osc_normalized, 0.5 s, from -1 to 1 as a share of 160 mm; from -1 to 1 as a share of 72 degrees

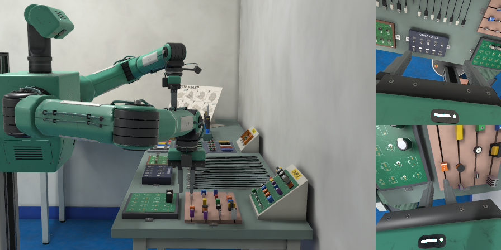R 521 -138 89, 0 0 -100, 100 -3 0, 21. L 481 281 292, 0 0 -100, 0 -100 0, 110. Camera 486 -1586 503, 3 99 -15, 100 -2 1

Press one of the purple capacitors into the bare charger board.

[0.085, -0.191, -0.222, -0.004, 0.003, 0.004, 0.62, 0.000, -0.001, 0.000, 0.000, 0.000, 0.000, -1.00]
